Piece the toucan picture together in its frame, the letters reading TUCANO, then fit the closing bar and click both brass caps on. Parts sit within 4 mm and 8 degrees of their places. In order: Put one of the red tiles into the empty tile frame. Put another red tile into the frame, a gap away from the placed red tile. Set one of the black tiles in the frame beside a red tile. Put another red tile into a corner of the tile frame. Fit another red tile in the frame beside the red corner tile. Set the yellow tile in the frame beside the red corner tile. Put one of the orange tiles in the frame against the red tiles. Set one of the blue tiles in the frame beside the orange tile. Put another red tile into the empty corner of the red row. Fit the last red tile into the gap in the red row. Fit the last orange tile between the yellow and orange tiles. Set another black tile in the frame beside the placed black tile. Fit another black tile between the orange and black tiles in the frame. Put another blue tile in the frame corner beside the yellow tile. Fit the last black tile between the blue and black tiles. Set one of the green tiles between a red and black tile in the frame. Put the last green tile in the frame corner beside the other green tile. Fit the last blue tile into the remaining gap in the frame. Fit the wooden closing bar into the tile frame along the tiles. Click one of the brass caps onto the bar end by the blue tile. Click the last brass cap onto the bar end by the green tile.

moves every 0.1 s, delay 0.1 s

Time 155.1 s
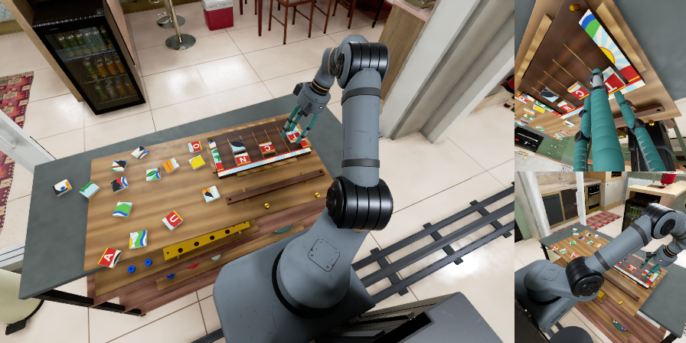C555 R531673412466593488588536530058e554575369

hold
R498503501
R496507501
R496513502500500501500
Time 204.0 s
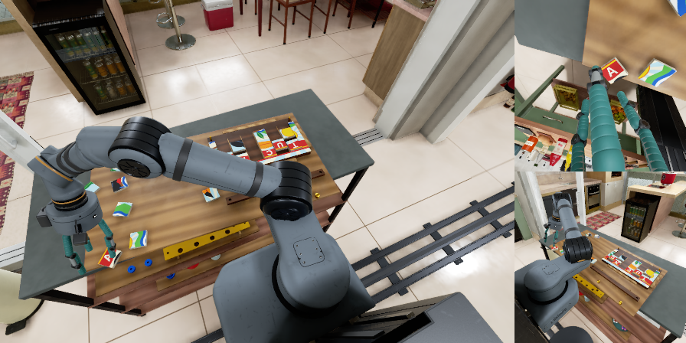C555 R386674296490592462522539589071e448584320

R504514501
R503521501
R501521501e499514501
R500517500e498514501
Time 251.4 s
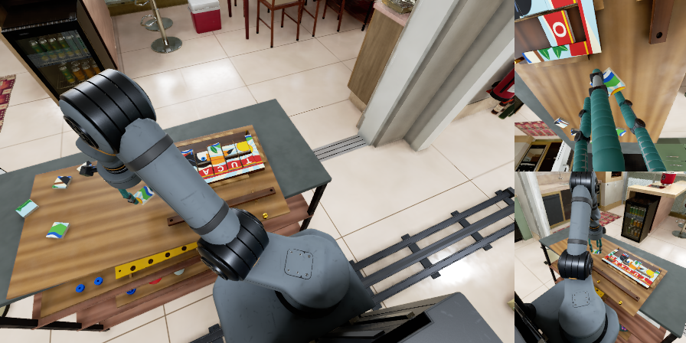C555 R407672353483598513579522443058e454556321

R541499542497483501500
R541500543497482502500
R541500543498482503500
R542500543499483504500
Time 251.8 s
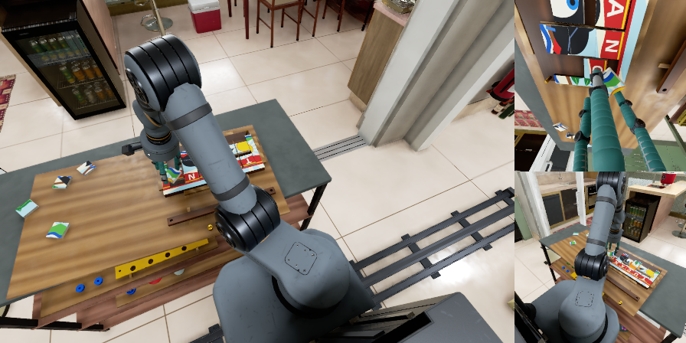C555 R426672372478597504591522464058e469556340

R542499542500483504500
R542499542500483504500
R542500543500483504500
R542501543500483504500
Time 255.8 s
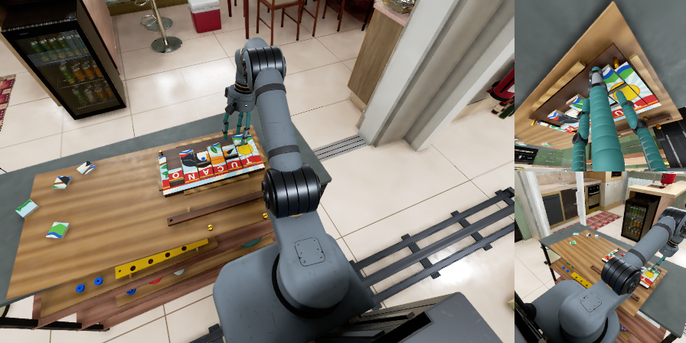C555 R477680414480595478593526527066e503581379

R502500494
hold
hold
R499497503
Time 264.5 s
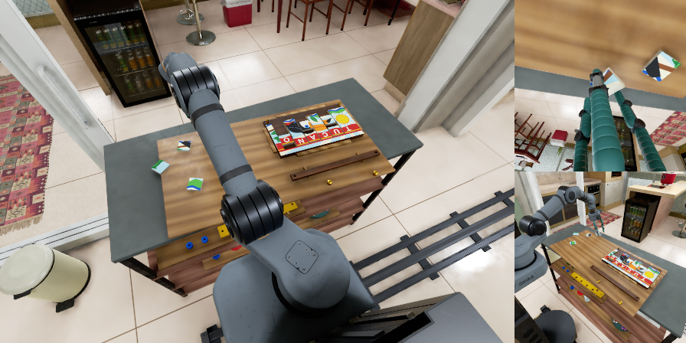C555 R448673430507596527477528407058e469578361

R526496502501460500500
R526498501501459500500
R525500501501459500500
R526500501501459501500
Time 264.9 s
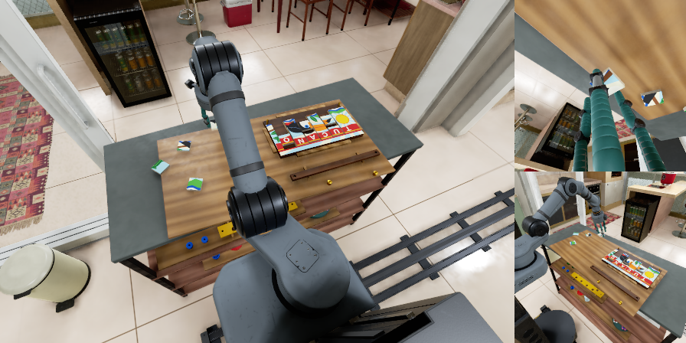C555 R459671431489595528536530412058e485569363

R526500501500458501500
R527500499500458501500
R527500499500458502500
R527501499499458502500
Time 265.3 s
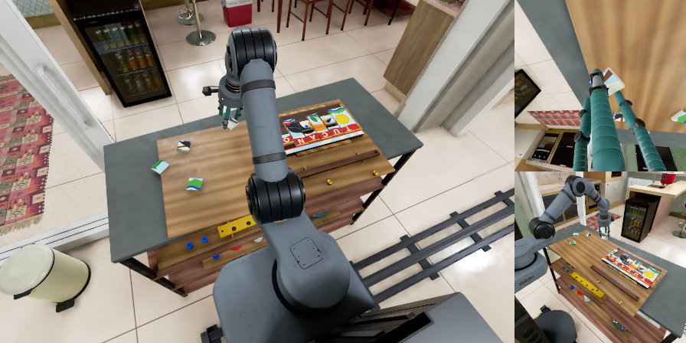C555 R471671431474595518581532450058e502569371

R527501499499459502500
R527501498500460502500
R525500498500465502500
R521500498500471501500
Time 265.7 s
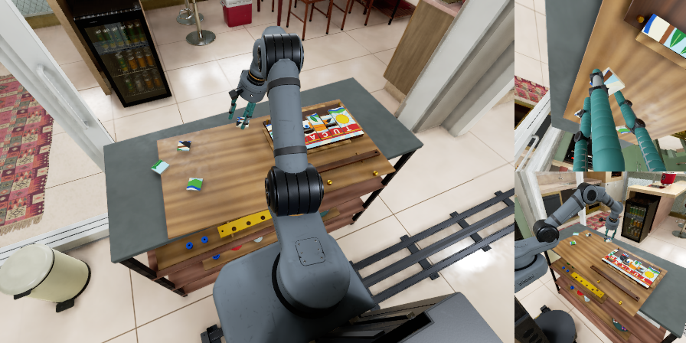C555 R483671431466594498594534505058e515578379

R514500499500480500500
R508500500500488500500
hold
R501500500500499500500
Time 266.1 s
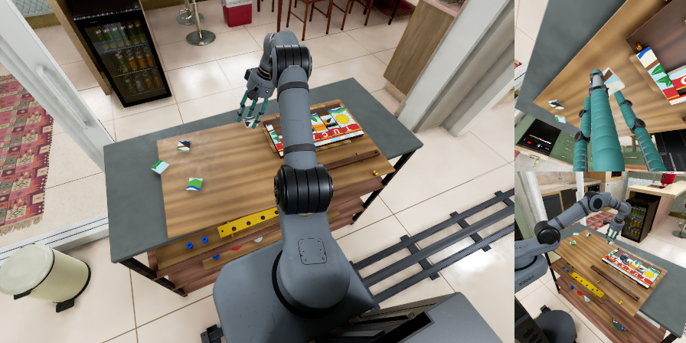C555 R489671430467594489589535530058e518584382

hold
hold
hold
B500496500
B500486500
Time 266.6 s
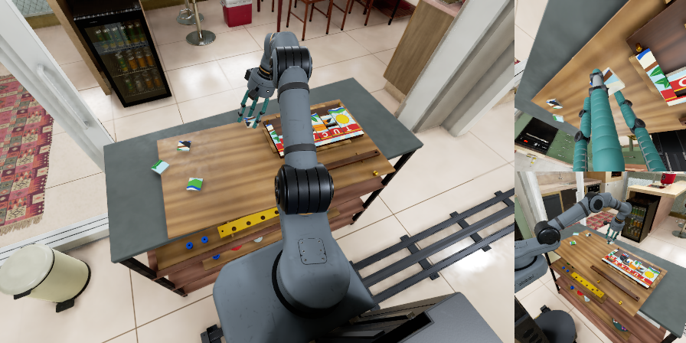C555 R489671431467594489589535530058e519584383

R501500500 B500472500
B500459500
B499449500
B499443500
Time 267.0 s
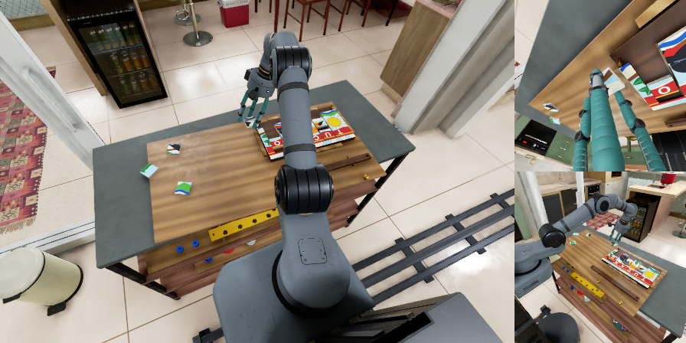C555 R489671430467594489589535530058e519584382

B500440500
B499441500
B499444500
B500450500
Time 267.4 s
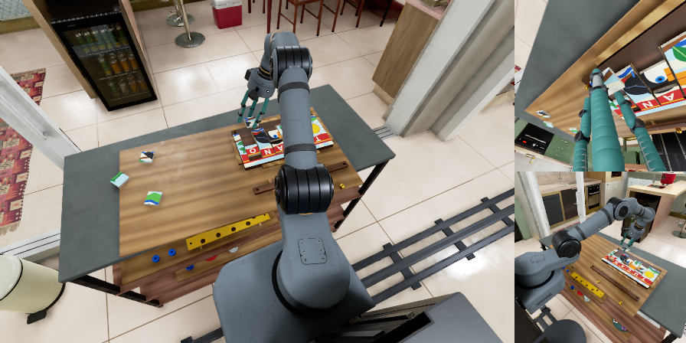C555 R489671430467594489589535530058e518584382

B499460500
B499472500
B500486500
hold
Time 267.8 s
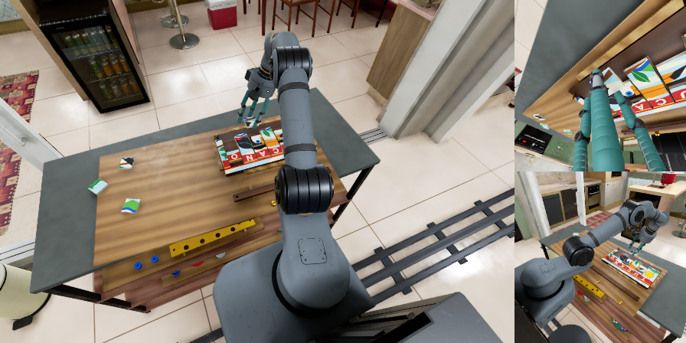C555 R489671430466593489589536530058e517584382

hold
hold
hold
hold
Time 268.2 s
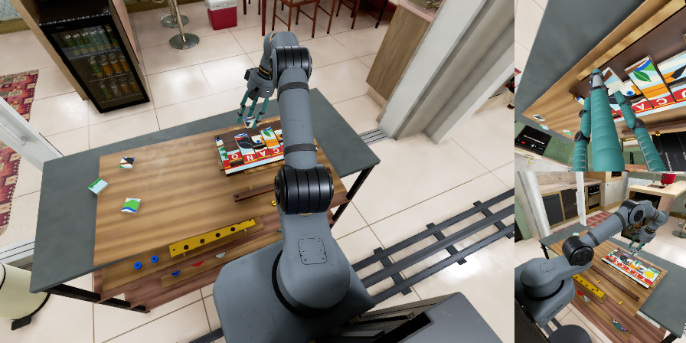C555 R489671430467594489589535530058e518584383

hold
hold
hold
R500504500
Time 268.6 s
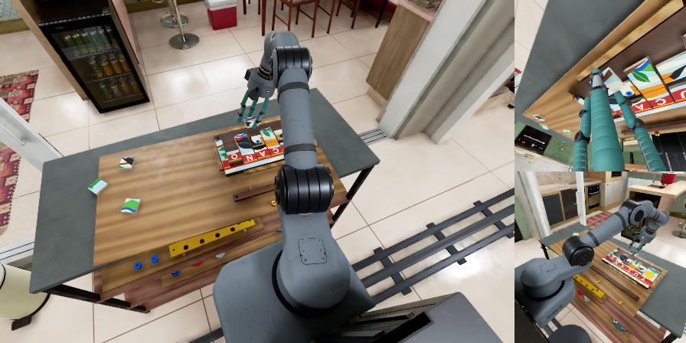C555 R489671430467594489589535530058e518584383

R499509500499500500500
R498515500
R499519500
R500517500
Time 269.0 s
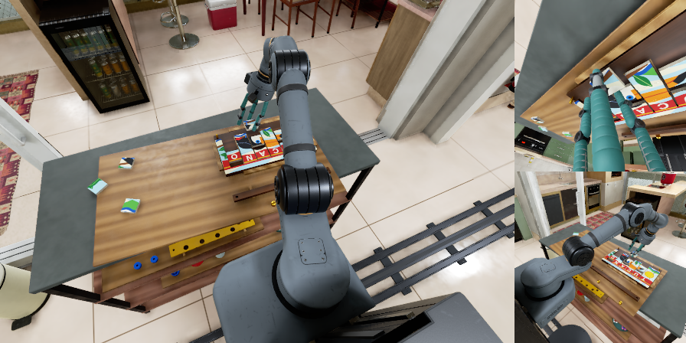C555 R489677430467594488589535529058e518588384

R500510501
R501505501
R502502500
R501502499502500496500
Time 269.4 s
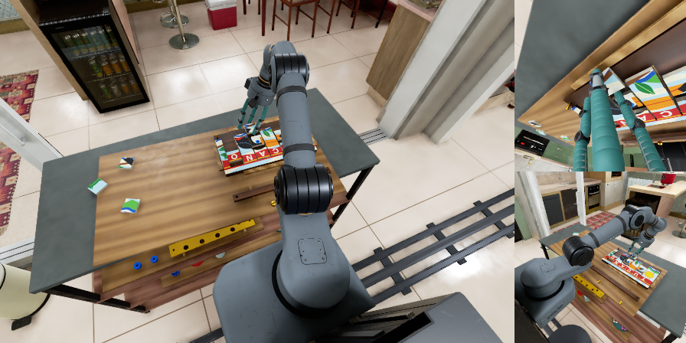C555 R489681430467594488589535529058e518589385

R500502497503500492500
R500502492502500493500
R501501489501500496500
R503500489
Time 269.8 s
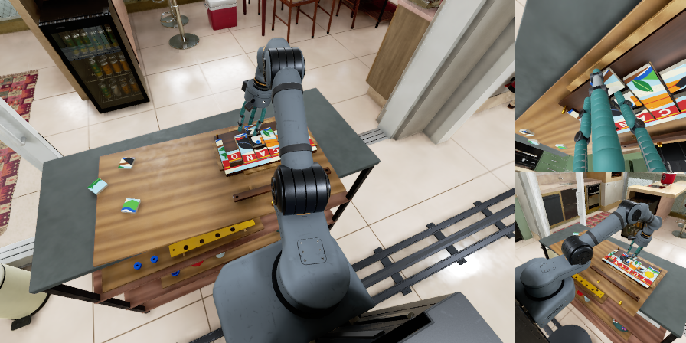C555 R490682428476597492592526530058e514583382

R503499491500500500510
R501500495500500500508
hold
R500500500
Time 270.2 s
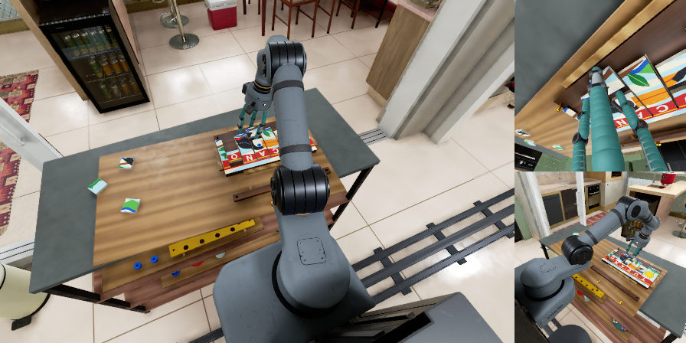C555 R490682425476597492592526530066e514580380

R501500501499500500500
R500498501496500499500
R499497501492500497500
R499497501491500497500
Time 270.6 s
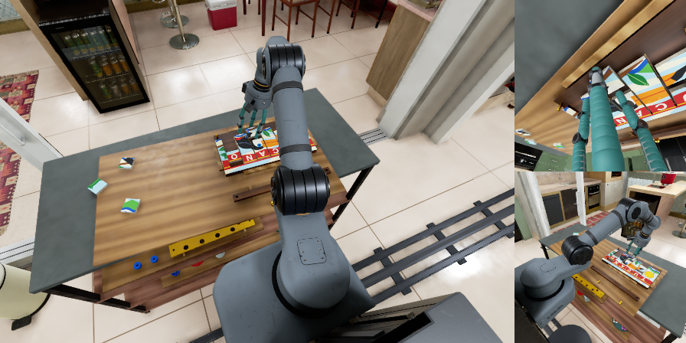C555 R490681426478596486592526529066e513585383

R500497499491500497500
R503498493494500498500
R505499487
R505499486
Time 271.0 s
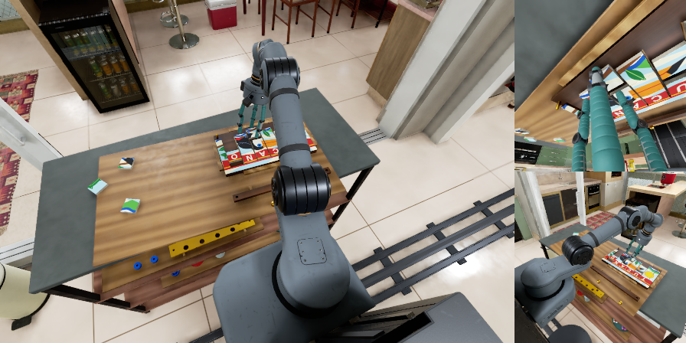C555 R491680423480595477593525527066e513590384

R504499489
R502500494499500500500
hold
hold
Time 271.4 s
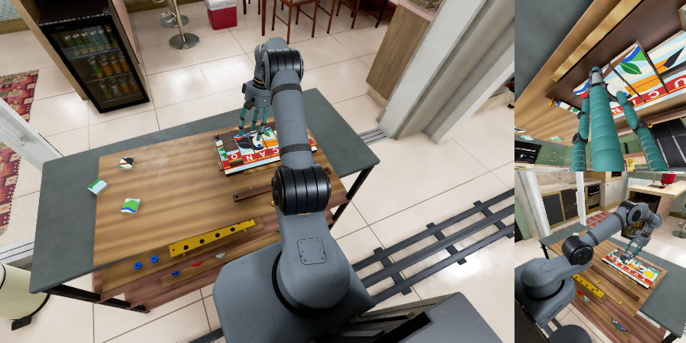C555 R492679420480595477593526527067e514586382

R500497502
R498493505
R494489503500501500500
R488486498500502500505
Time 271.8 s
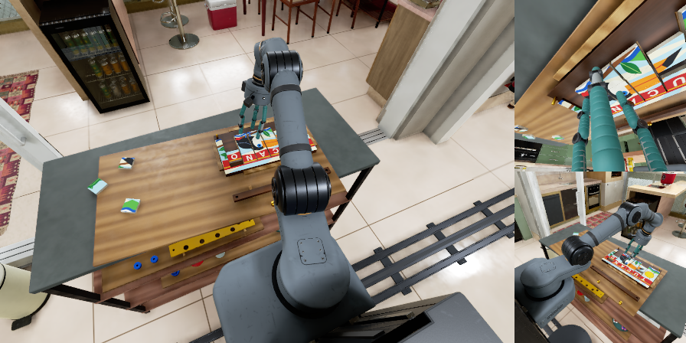C555 R491677421480595477593526526066e513586383

R478486492501504501500
R467488486501506501500
R456493482501508501500
R449498480501509502500
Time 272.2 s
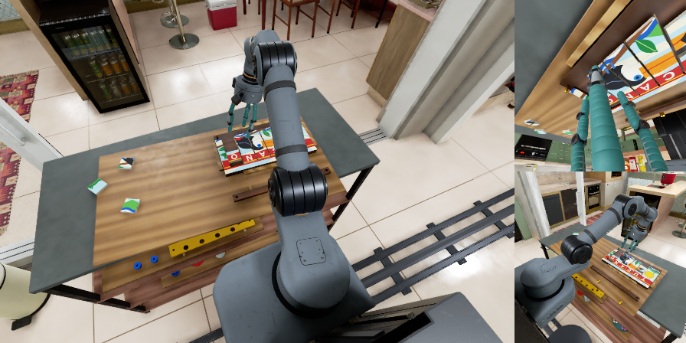C555 R477672416477595480595527518071e505577378

R446500478501509502500
R446499478502510502500
R446499478502510502500
R446499478502510502500
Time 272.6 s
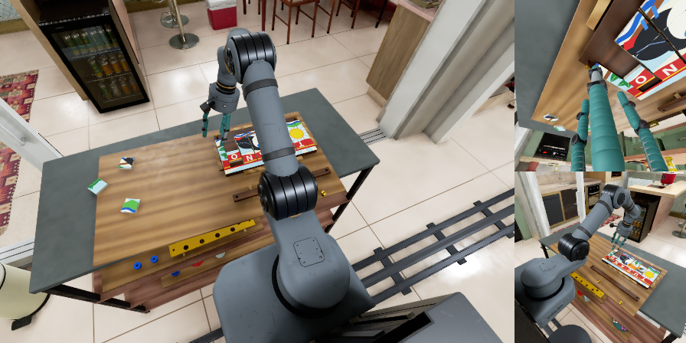C555 R453672406472595487596529504071e492570369

R446500478502509502500
R446500478502509502500
R446499478502510502500
R446499478502510502500
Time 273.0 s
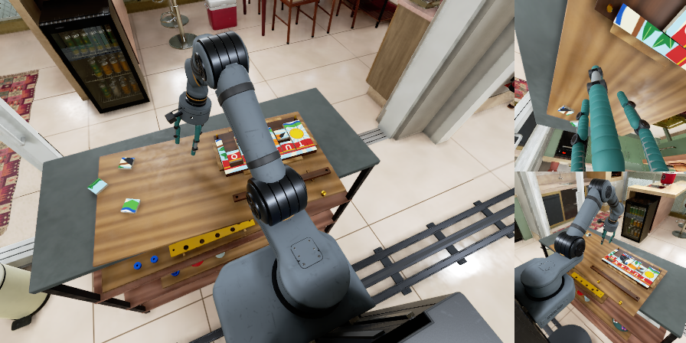C555 R429672396468595494595531491071e478567360

R446499478502510502500
R446500478502510502500
R447500478503510502500
R446499477503510502500
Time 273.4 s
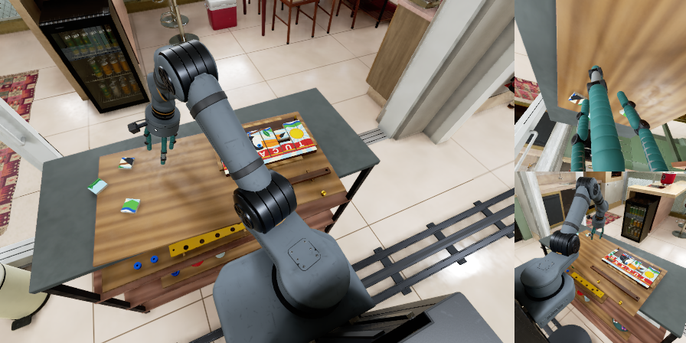C555 R405672386466594502591534477071e463567349

R446499477503510501500
R446499478502510501500
R446500478502510501500
R446501478503510501500
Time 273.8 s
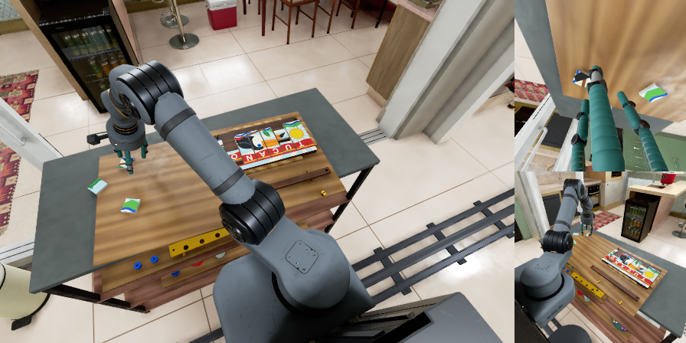C555 R381672376466593510587535465071e447572338

R447503478503510502500
R449506479503510502500
R454508482503509501500
R462508485503507500500
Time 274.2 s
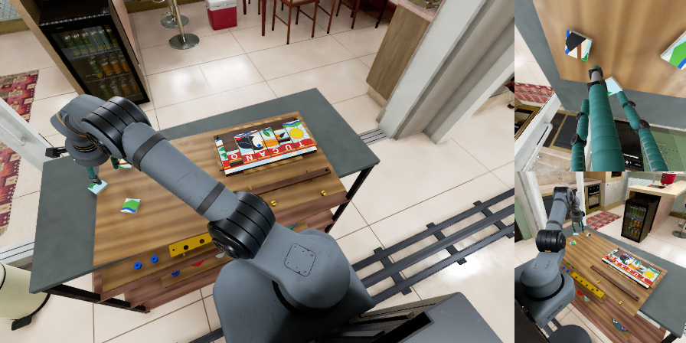C555 R359674367467593519580538454071e432584327

R474507490502505501500
R485504494
R494502499501501501500
hold
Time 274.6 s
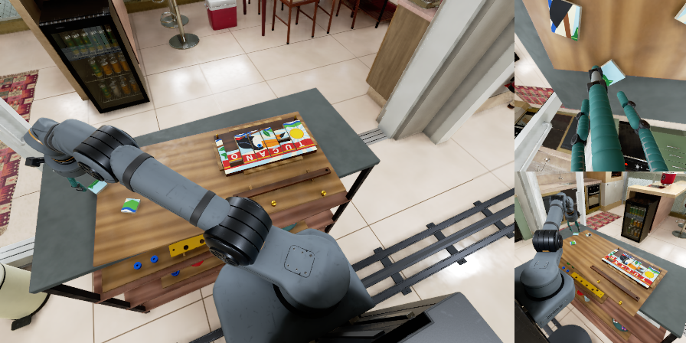C555 R351676364468592522578539451071e427593323

R500500500500500500500
hold
R500500501
hold
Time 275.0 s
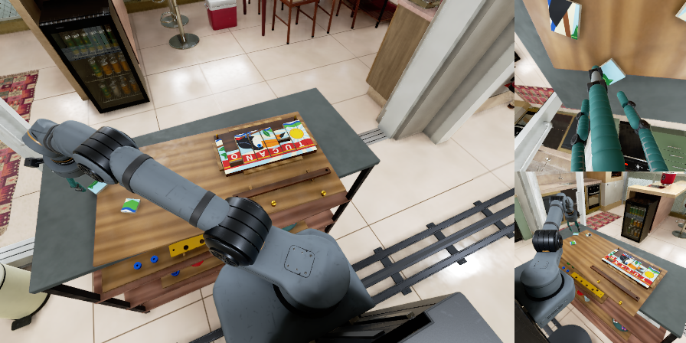C555 R351676364468592522578539451071e427593323

hold
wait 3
R500500499
hold
hold
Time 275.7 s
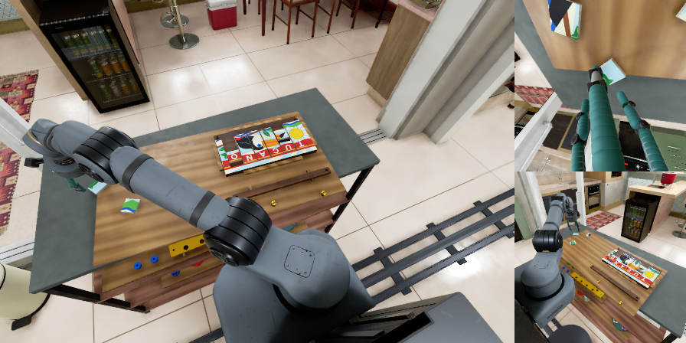C555 R351676364468592522578539451071e427593323

hold
R500504501
R500508501499499501500
R500514500
R500517500
